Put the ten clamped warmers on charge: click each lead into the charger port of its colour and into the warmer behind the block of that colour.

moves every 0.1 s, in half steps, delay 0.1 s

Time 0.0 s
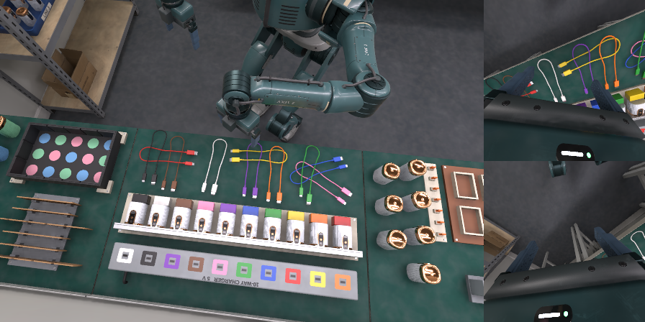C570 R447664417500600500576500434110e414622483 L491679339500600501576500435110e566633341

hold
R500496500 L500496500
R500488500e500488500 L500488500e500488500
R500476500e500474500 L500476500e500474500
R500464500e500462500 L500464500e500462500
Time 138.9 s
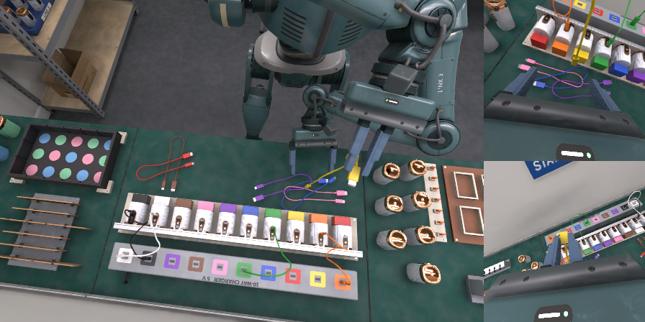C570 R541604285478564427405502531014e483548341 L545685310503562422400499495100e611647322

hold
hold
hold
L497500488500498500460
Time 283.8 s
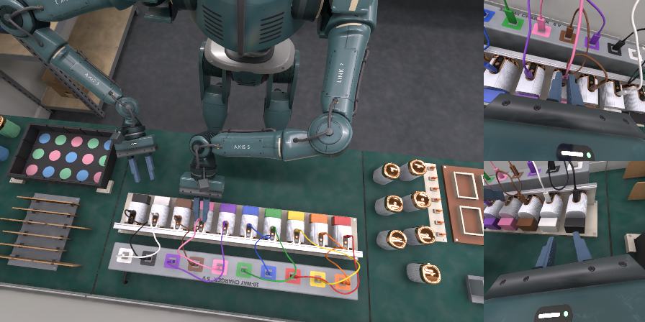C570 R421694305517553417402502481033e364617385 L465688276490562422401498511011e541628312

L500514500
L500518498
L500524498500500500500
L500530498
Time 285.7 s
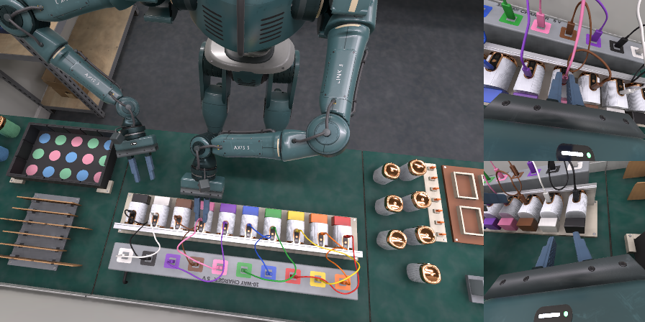C570 R421694306517553417402502481033e364617385 L465690276490562422401498511017e541630312

hold
hold
hold
L503492510
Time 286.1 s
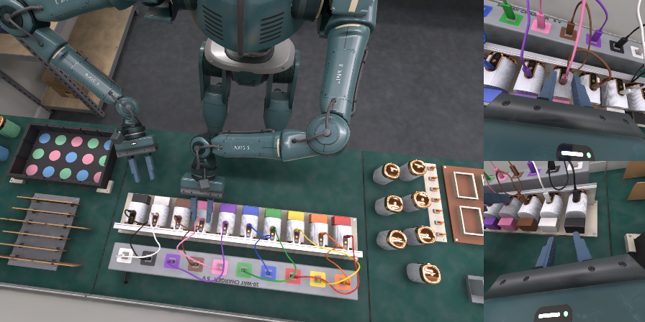C570 R421694306517553417402502481033e364617385 L465690276490562422401498511030e541630312

L505478525
L507456547
L508440567
L508434587
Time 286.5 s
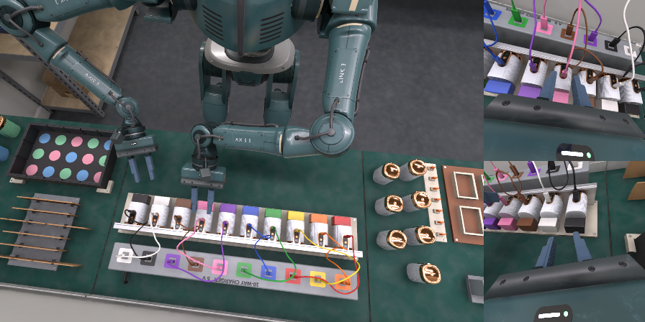C570 R421694305517553417402502481033e364617385 L466681285490562422401498511030e542627311

L509436598
L508450587
L507466563
L504482535
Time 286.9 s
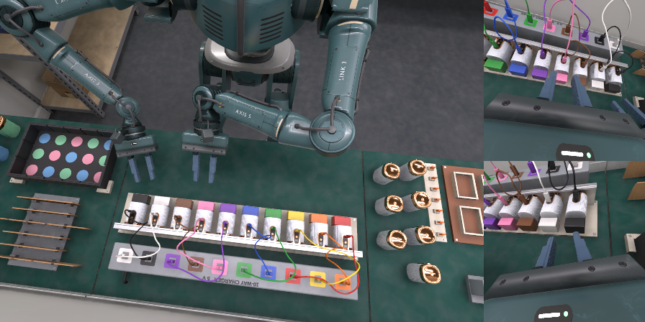C570 R421694306517553417402502481033e364617385 L468670303489562422401497511030e540625311

L502494514
hold
L500500500
hold
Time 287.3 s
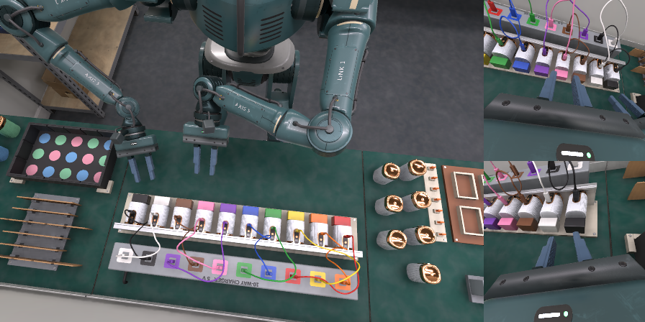C570 R421694306517553417402502481033e364617385 L468670305490562422401498511030e539625311

hold
hold
hold
hold
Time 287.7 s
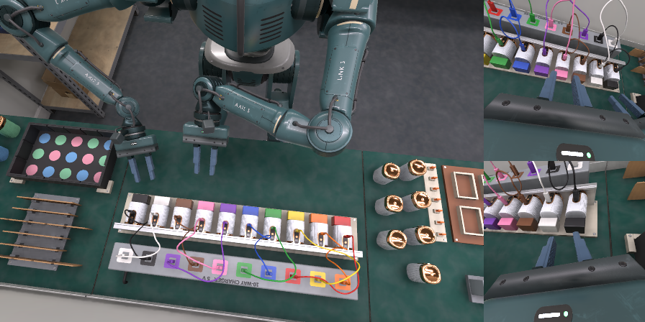C570 R421694306517553417402502481033e364617385 L468669304490562422401498511030e539625311

hold
